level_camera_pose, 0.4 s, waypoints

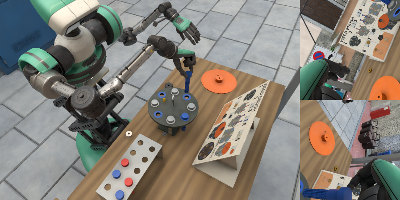R 132 651 712, 38 86 -33, 65 1 76, 14, tips 15 27 124, 15 67 126, 7 45 63, -10 43 56, -21 41 51. L 178 714 1046, 49 87 -9, -42 33 85, 96, tips 15 12 123, 21 -106 124, 4 -106 125, -13 -107 122, -28 -104 102. Base. Camera 966, -4 76 65, 100 5 0
R533663428538586467565501576014t500500500i500500500m500500500r500500500l500500500 L545679512549587491458533585096t500500500i500500500m500500500r500500500l500500500 B500500500

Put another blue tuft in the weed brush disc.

R534663430538586467564501577000t501507499i501492498m500500501r500500501l500501500 L544678511
